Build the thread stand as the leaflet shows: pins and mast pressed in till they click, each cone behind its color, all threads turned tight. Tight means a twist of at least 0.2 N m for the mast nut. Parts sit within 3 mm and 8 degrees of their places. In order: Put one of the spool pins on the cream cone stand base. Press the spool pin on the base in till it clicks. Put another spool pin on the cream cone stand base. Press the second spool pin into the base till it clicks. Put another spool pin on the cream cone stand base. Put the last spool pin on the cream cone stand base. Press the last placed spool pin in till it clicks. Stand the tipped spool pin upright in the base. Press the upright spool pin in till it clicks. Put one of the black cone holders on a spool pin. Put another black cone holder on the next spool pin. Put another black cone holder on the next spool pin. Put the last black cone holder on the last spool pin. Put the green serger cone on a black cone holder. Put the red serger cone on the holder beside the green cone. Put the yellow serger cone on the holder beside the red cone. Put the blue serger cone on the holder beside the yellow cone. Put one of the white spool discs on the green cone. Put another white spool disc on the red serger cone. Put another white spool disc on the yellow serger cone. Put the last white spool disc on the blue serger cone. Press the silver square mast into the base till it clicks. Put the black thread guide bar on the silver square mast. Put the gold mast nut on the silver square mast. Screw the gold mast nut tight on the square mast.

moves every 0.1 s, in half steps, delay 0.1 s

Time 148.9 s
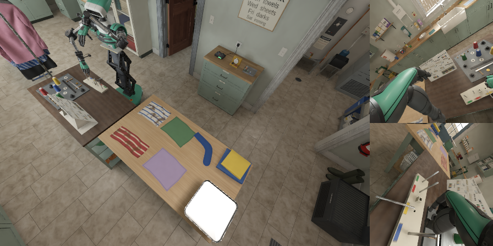C557 R234834623484597481571497429009t515529624i515564626m506544574r490540566l479539560e178774719 L288715601499600499548501588096t515512623i521394624m504394625r487393622l472396602e361726626

R544538480500468504500
R535530484498474504500
R520518492499484502500
hold
hold
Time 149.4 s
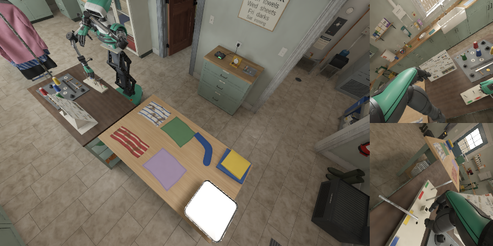C557 R243842619485596477585500447009t515529624i515564626m506544574r490540566l479539560e184776710 L288715601499600500548501588096t515512623i521394624m504394625r487393622l472396602e361726626

R500498500
R500502500
R499520502503500499500
R497542505
R497558505
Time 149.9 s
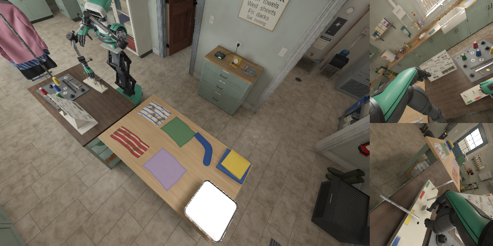C557 R243844619486597478585500447009t515529624i515564626m506544574r490540566l479539560e184776709 L288715601499600500548501588096t515512623i521394624m504394625r487393622l472396602e361726626

R498562504502500501500
R499552502
R500538500
R500520500
hold
